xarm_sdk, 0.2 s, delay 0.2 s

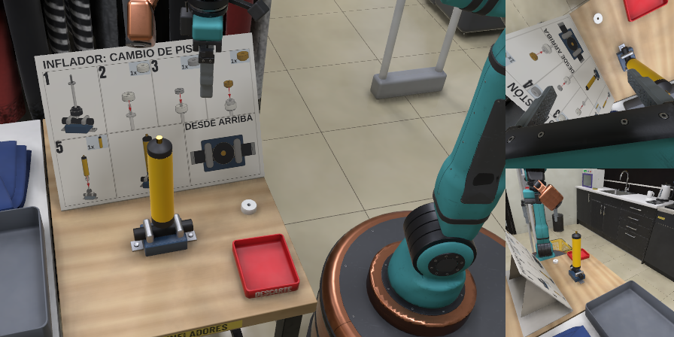R 594 -2 1082, 0 0 -100, 0 100 0, 110. Camera 588 946 1742, -7 -73 -69, -100 3 6
arm.set_servo_cartesian([593.7, -1.7, 1081.9, -180.0, 0.0, -180.0])
arm.set_gripper_position(850)

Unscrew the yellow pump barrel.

arm.set_servo_cartesian([596.0, 2.1, 1097.6, -180.0, -0.1, -186.5])
arm.set_gripper_position(541)
